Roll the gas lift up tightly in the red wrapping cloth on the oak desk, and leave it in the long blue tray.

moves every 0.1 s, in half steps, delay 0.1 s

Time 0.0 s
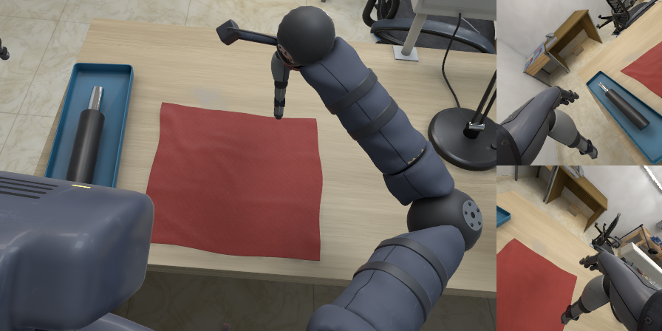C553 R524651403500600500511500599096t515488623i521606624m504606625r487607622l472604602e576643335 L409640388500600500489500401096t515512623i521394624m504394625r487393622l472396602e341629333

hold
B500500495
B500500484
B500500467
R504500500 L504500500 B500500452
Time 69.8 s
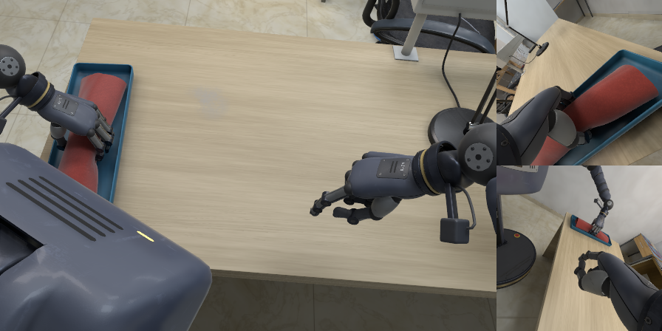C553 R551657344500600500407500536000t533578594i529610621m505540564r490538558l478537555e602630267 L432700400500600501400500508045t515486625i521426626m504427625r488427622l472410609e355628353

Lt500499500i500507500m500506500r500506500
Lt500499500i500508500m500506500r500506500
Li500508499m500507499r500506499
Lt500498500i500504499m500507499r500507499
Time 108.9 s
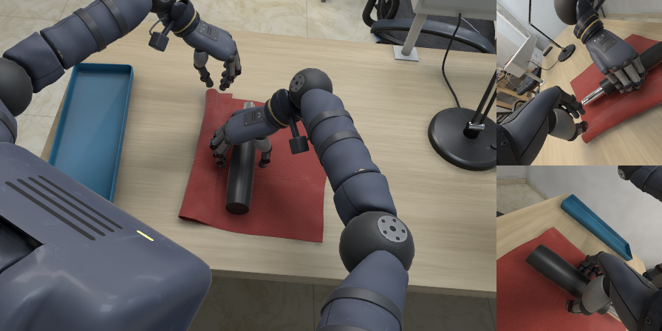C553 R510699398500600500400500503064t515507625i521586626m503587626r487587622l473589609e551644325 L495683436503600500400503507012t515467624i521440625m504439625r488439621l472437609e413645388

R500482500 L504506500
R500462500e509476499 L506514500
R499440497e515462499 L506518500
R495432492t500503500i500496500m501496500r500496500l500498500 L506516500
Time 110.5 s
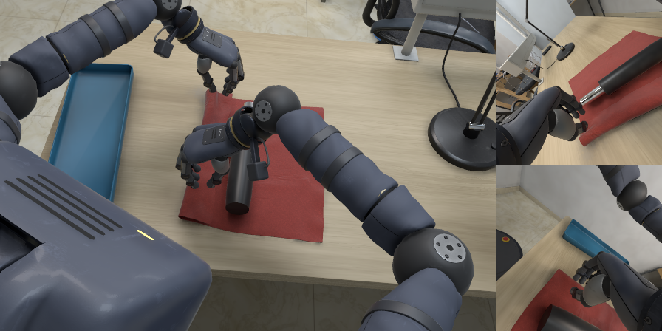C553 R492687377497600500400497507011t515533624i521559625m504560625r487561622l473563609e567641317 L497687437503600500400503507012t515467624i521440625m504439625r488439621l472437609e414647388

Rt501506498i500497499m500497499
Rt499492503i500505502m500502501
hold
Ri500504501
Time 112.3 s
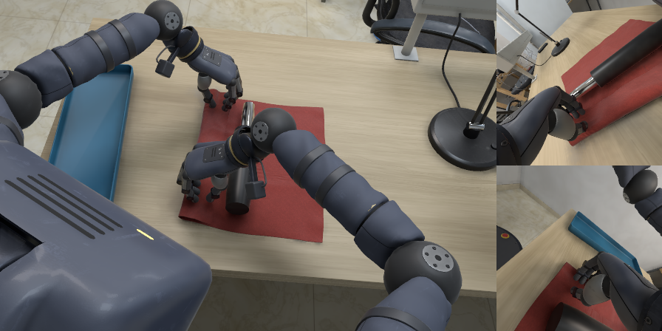C553 R492700377496600501400496507012t515533625i521560625m504560625r487561622l473563609e566648316 L497700436503600499400503508012t515467624i521440625m504439625r488439621l472437609e416651386

hold
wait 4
L500500500
R498500499 L498502499
R487500499 L489502502
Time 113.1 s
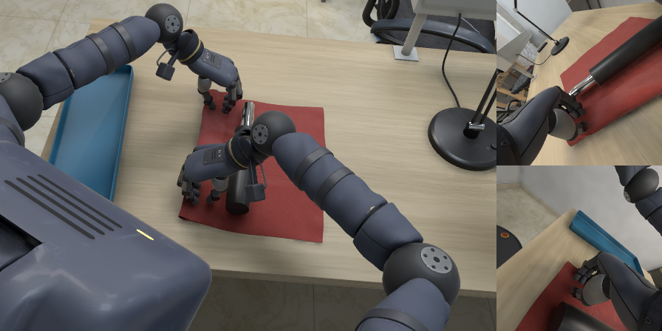C553 R492701377496600501400496507012t515533625i521560625m504560625r487561622l473563609e566648316 L497701436503600500400503507012t515467624i521440625m504439625r488439621l472437609e416652386

R477500498 L477500504
R471500497 L471500504
R469498497 L471500504
R471500497 L473502504
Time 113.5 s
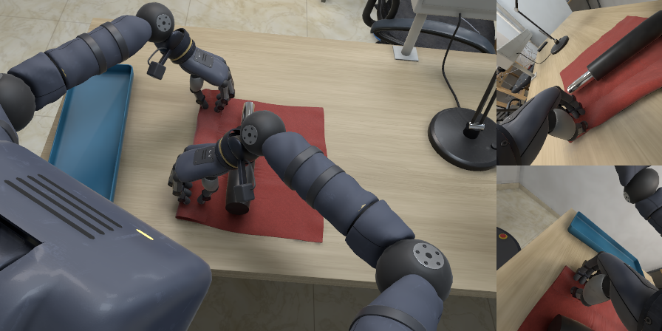C553 R487701377496600501400496507012t515533625i521560625m504560625r487561622l473563609e564649318 L492701437503600500400503507012t515467624i521440625m504439625r488439621l472437609e413652386

R473500498 L473502504
R471500497 L473502504
R470500499 L472502506
R470500499 L472502506
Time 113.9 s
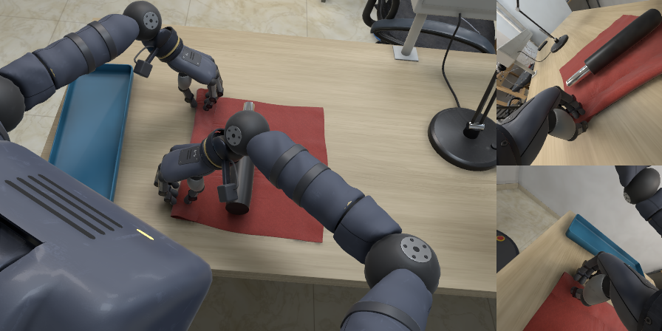C553 R480701377496600501400496507012t515533625i521560625m504560625r487561622l473563609e560649320 L486702438503600500400503507012t515467624i521440625m504439625r488439621l472437609e409652385

R473500498 L472500506
R473498498 L472502506
R473498498 L473502504
R473500498 L471502504
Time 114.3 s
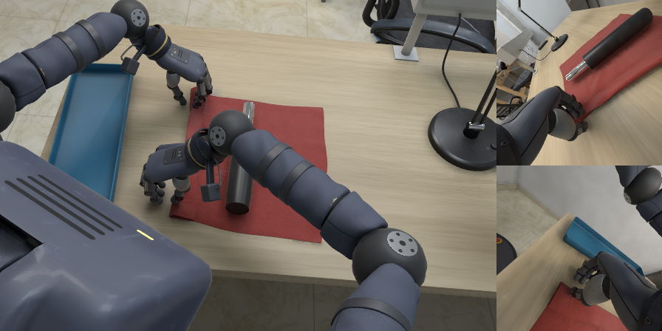C553 R474701376496600501400496507013t515533625i521560625m504560625r487561622l473563609e556649322 L480702440504600500400504508012t515467624i521439625m504439625r488439621l472437609e405652384

R471502497 L470504506
R470500499 L472504506i499501500m500501500
R470498499 L470504506
R470498499 L469504508i499503499
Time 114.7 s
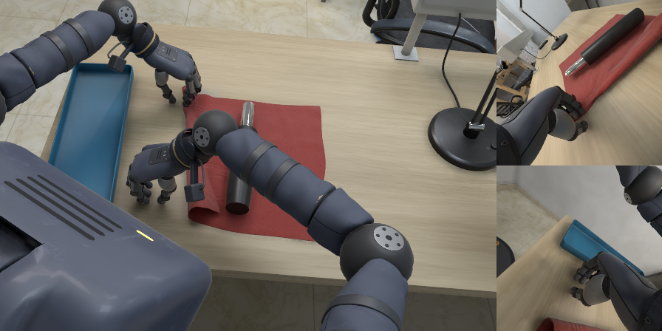C553 R468701376496600501400496507012t515533625i521560625m504560625r487561622l473563609e552649323 L474702441504600500400504508013t515467624i521438626m504440625r488439621l472437609e402652383

R475500499 L472504506i500504499
R485500499 L484502502i500501500
R496500499 Lt499502501
R500500500 Lt499503501i500499500
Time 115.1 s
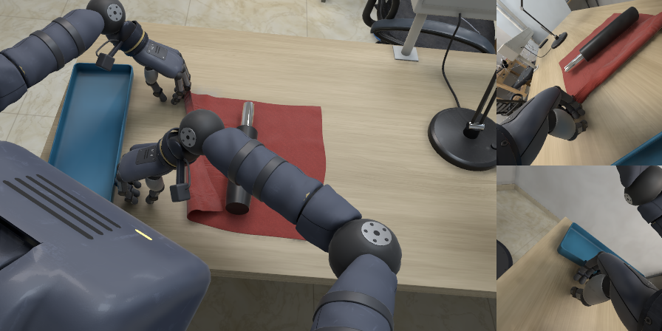C553 R463701376496600501400496507012t515533625i521560625m504560625r487561622l473563609e549649325 L469702442503600500400503507009t516465624i521441625m504440625r488439621l472437609e399652383

hold
Lt499503501
R500498500 L500500500t499504501
R500484500 L500486500
R502468501t500496500i500504500m500504500r500504500l500504500 L504470501t499508501i500496501m500496500r500496500l500496500
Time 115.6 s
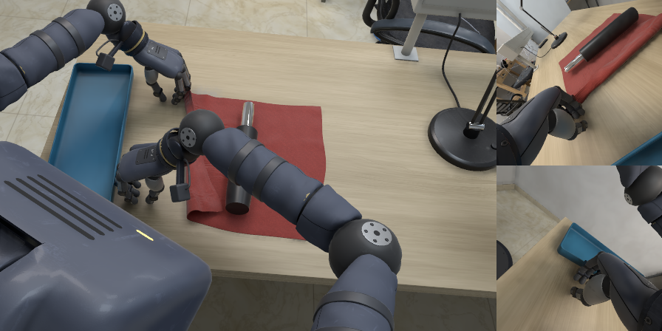C553 R463700376496600501400496507012t515533625i521560625m504560625r487561622l473563609e549649325 L469702442503600500400503507012t515467625i521440625m504440625r488439621l472437609e399652383

R513464499t500488500i500512500m500513500r501509500l500510500 L515462499t500512500i500488501m500488500r500488500l501491500
R527468496t500487500i500513500r501509500l500510500 L529466496t501512499i500487500m500488500r500488500l500490500
R536478497i500510500m500510500r500510500l500510500 L536478497t501508499m500490500r500490500l500490500
R535488498 L535488498
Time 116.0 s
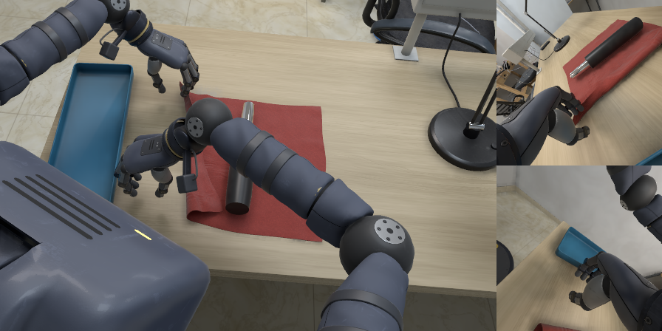C553 R467693375496600501400496507034t515522625i521572625m504572625r488569622l473572609e552646324 L473694441503600500400503507035t515479625i521429626m504429625r488428622l473428610e400650384

R520496499 L520496499
L506498500
hold
hold
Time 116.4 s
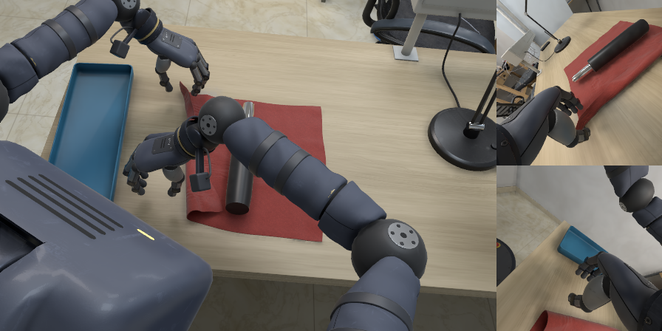C553 R471692375496600501400496507040t515520625i521574625m504574625r487574622l473577609e555645323 L477694441503600500400503507039t515481624i521426625m504426626r488425622l472424610e403649385

R513496499t500506500i500496500m500496500r500495500l500497500 L501494498
R529490498t500513500i500488500m500488500r500488500l500489500 L501486498
R542488501499498497500r500488500l500489500e526490488 L500482500
R554492504t500505500m500493500r500494500l500490500e528490487 L500484500
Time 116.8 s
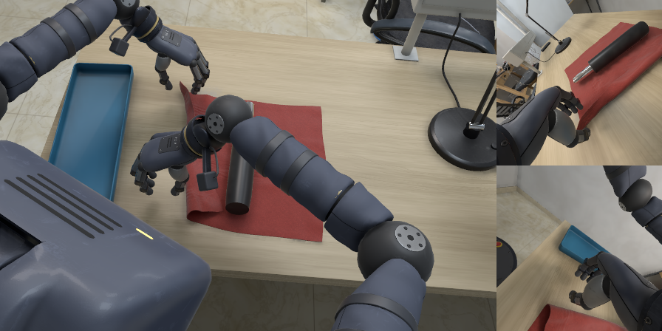C553 R475691375496600501400496507025t515528625i521567626m504567625r487567622l473570610e557645322 L477692441503600500400503507040t515481624i521426625m504426626r488425622l472424610e403649385

R557502509t500504500i500495500m500495500r500496500e530496484
R554510514t500504499i500498500m500499500
R554516516t500502500i500498500m500498500
R548520514m500499500
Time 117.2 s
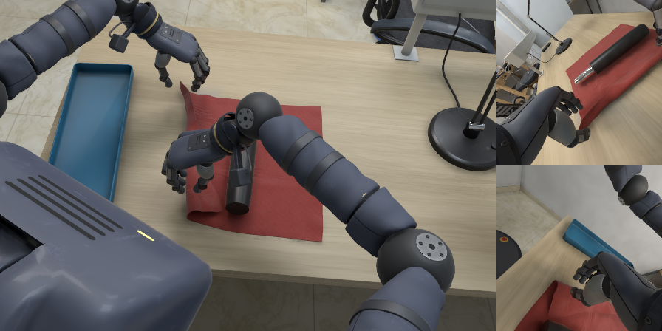C553 R487692378497600500400497506013t515534624i521561625m504562625r487561622l473563609e563644319 L477690441503600500400503507040t515481624i521426625m504426626r488425622l472424610e403648385

R529530509
R511536504
R502536501
R500530500
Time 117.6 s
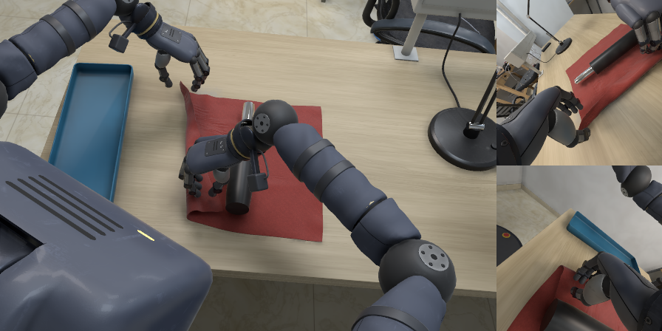C553 R493698379497600500400497506012t515533625i521560625m504561625r487561622l473563609e564648317 L477690441503600500400503507040t515481624i521426625m504426626r488425622l472424610e403648385

R501516498 L500498500
hold
hold
hold
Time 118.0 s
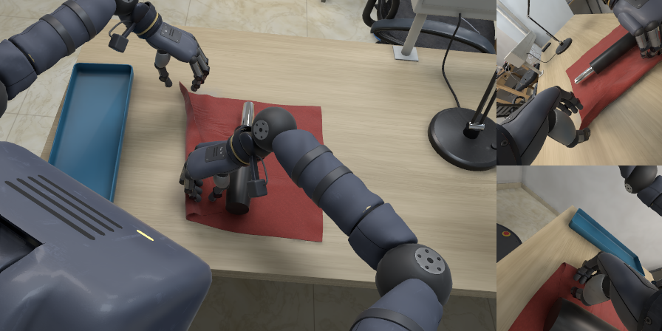C553 R493701379497600500400497506012t515533625i521560625m504561625r487561622l473563609e564650317 L477690441503600500400503507040t515481624i521426625m504426626r488425622l472424610e403648385

hold
R500500500
hold
Rt501500499
R500502500
R498502499
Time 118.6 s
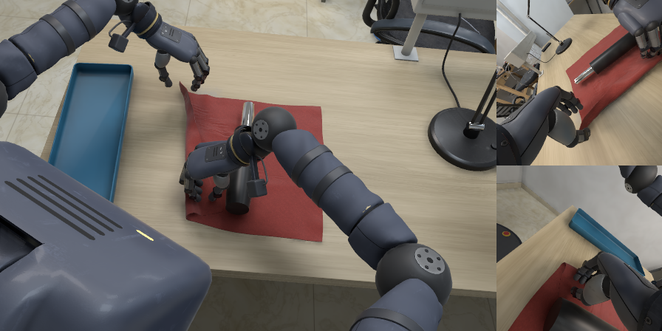C553 R493701379497600500400497506012t515533624i521560625m504561625r487561622l473563609e564650317 L477690441503600500400503507040t515481624i521426625m504426626r488425622l472424610e403648385

R488502498
R475502497t500498500r500499500l500499500
R470502495t500503499i500498499m500499499r500494500l500494500
R468502494t501508498i500496499m500498499
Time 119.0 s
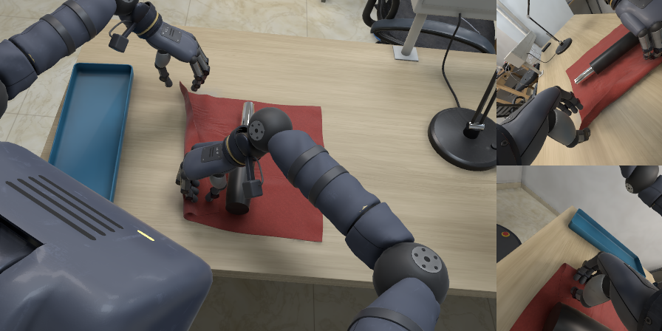C553 R490702379497600500400497506013t515532624i521560625m504561625r487561622l473563609e563650318 L477690441503600500400503507040t515481624i521426625m504426626r488425622l472424610e403648385

R467502496t501511497i500495498m500497499
R469502497
R470500495t500504499i500499500
R468502494t500500501
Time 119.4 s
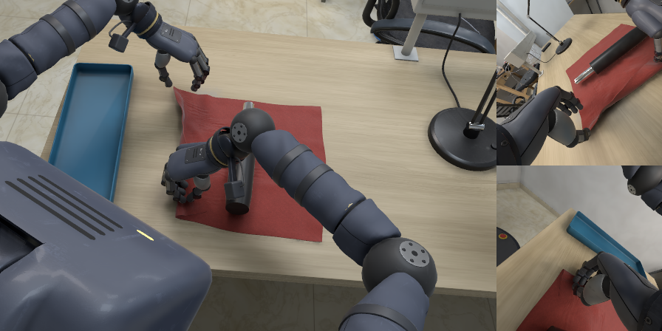C553 R483702378497600500400497506000t516541621i521554623m504557624r487555622l473557609e559651319 L477690441503600500400503507040t515481624i521426625m504426626r488425622l472424610e403648385

R467502496t500499501l500499500
R469500497t500498501i500501501m500501501r500499500
R470500495t500497501r500498500l500498500
R470500495t500497501
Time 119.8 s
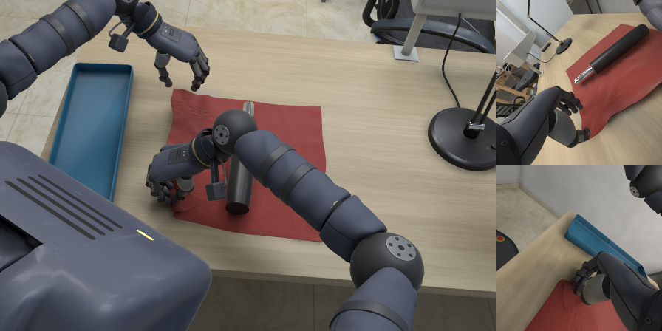C553 R476702377497600500400497506001t516541622i521555624m504557624r487555622l473556609e556651321 L477690441503600500400503507040t515481624i521426625m504426626r488425622l472424610e403648385

R470502495t500497501i500501500
R469502497t500494502i500504501m500503501r500506499l500505499
R467502496r500506499
R467502496t501498501r500506500l500506500
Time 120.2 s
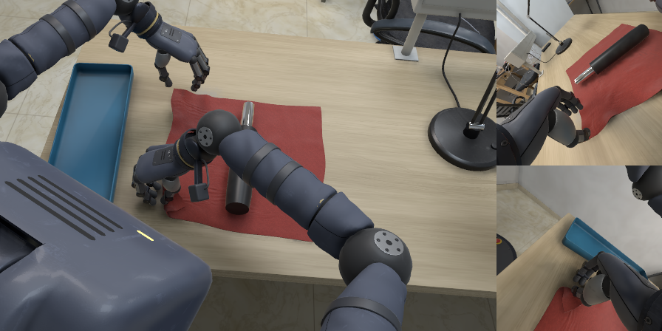C553 R470702376498600500400498506009t514534624i521557625m504558625r487554622l473556609e552651323 L477690441503600500400503507040t515481624i521426625m504426626r488425622l472424610e403648385

R467504496r500504501l500504501
R468504494t503505499
R476504495t503508499
Rt504511498
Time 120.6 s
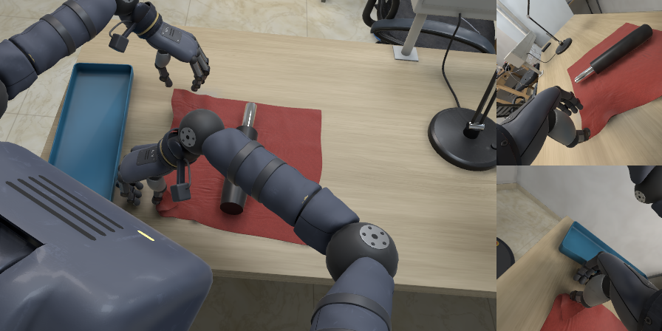C553 R464701376498600500400498507020t512525626i521560626m504560626r487560622l473562610e548651325 L477690441503600500400503507040t515481624i521426625m504426626r488425622l472424610e403648385

R498502499t502505499
Rt501503499
hold
hold
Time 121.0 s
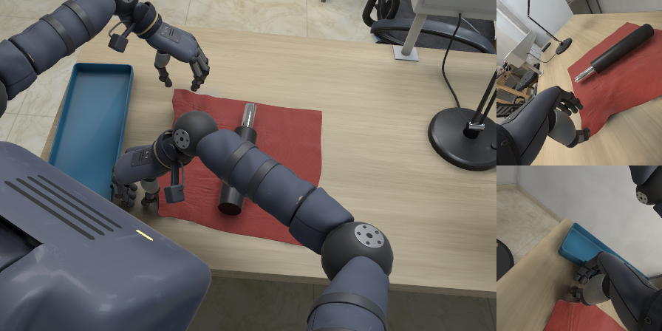C553 R462702375498600500400498506011t516535624i521560626m504560626r487561622l473563610e547651325 L477690441503600500400503507040t515481624i521426625m504426626r488425622l472424610e403648385

R500482500
R503466499t499495500i500504500m500503500r500504500l500504500
R515462499t499486501i500512500m500512500r500508499l501509500
R529468498t499485501i500514500r501509499l501509500
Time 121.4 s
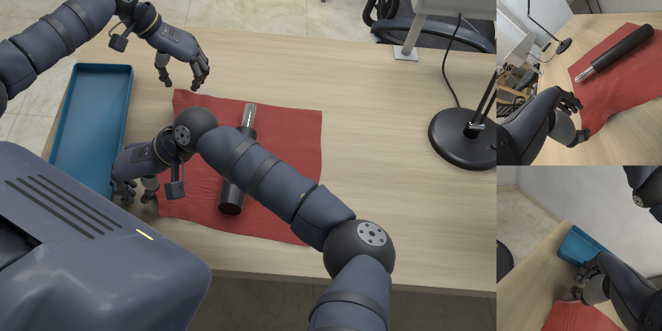C553 R462698375497600500400497506011t516534624i521560626m504561626r487561622l473563610e547650325 L477690441503600500400503507040t515481624i521426625m504426626r488425622l472424610e403648385

R533478498t500489500m500510500r500510500l500509500
R533490498r500507500l499507499
R520496499
Rr500502500
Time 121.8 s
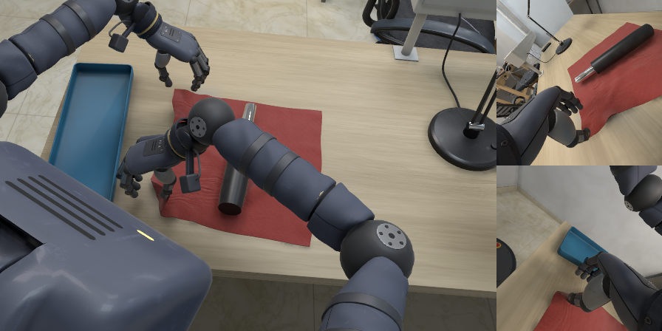C553 R469693375497600500400497506039t515520625i521574626m504573626r488573621l473575610e553648324 L477690441503600500400503507040t515481624i521426625m504426626r488425622l472424610e403648385

Rl500501500
hold
hold
R498492495
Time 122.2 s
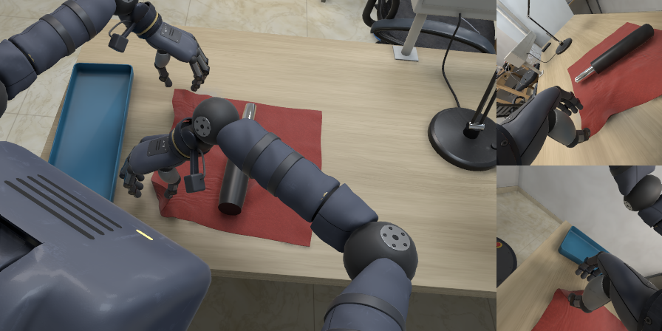C553 R469693375497600500400497506040t515520624i521574626m504574626r488575621l473577609e553648323 L477690441503600500400503507040t515481624i521426625m504426626r488425622l472424610e403648385

R495482492
R493476491e503482503
R493474491e507470503
R493474491e507466503
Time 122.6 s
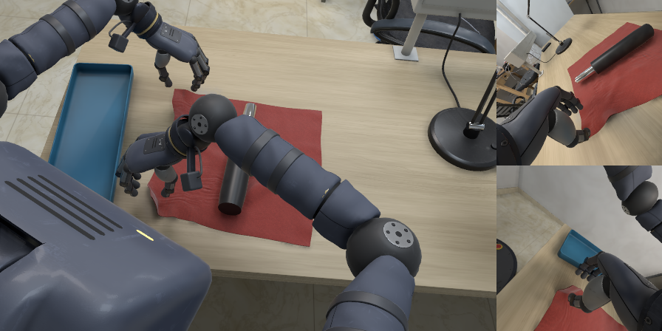C553 R468689373497600500400497506040t515520624i521574626m504574626r488575621l473577609e554646324 L477690441503600500400503507040t515481624i521426625m504426626r488425622l472424610e403648385

R495478492e506472502
R498488495e501484503
hold
hold
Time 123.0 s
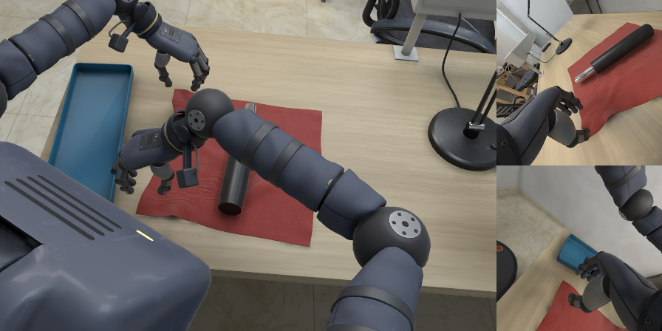C553 R467686372497600500400497506040t515520624i521574626m504574626r488575621l473577609e555640324 L477690441503600500400503507040t515481624i521426625m504426626r488425622l472424610e403648385

hold
R502510501499502502500 L508510501500502500500
R507524505499506502500 L519524507500506500500
R511538511502508501500 L528538511500510500500
R514544514502510501500 L530542511500512500500
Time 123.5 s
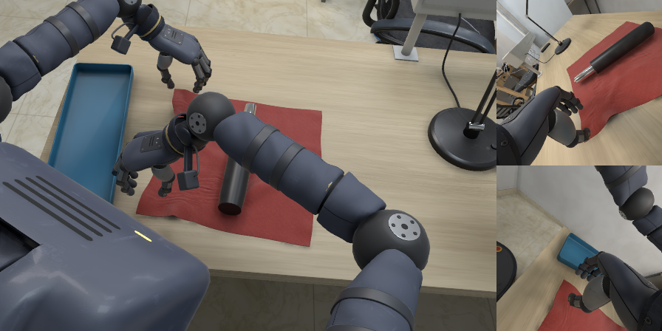C553 R468688372497600500400497508040t515520624i521574626m504574626r488575621l473577609e555642324 L478693442503600499401503510040t515481624i521426625m504426626r488425622l472424610e406649386

R513546511499510502500 L521540508
R510546508499508502500 L509530504
R505536504 L502516501
R504526501501502498500
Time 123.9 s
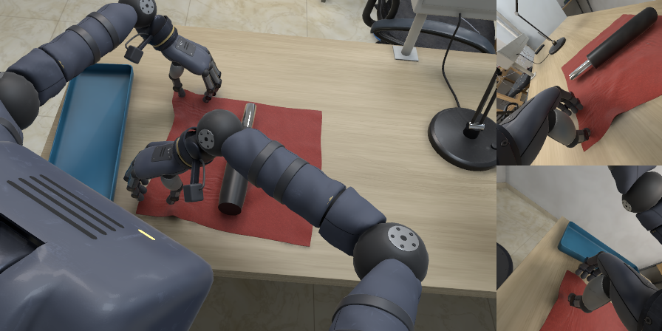C553 R470698375496600500401496515040t515520624i521574626m504574626r488575621l473577609e556647322 L483701444503600499401503515040t515481624i521426625m504426626r488425622l472424610e414652386

R502514501
hold
hold
L499502502500502500500
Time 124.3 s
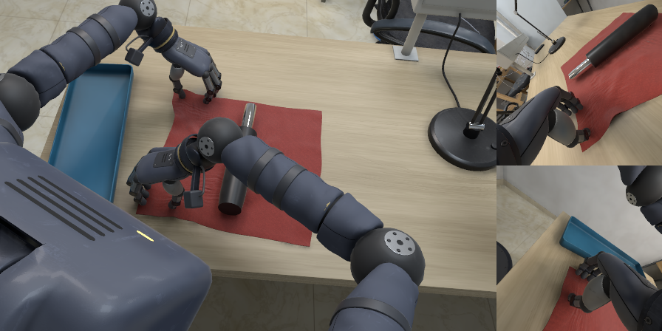C553 R471702375496600500401496516040t515520624i521574626m504574626r488575621l473577609e556649322 L483702444503600499401503515040t515481624i521426625m504426625r488425622l472424610e414652386

R498502499 L500504500
L500506500
R500504500t499500500
L500508500
hold
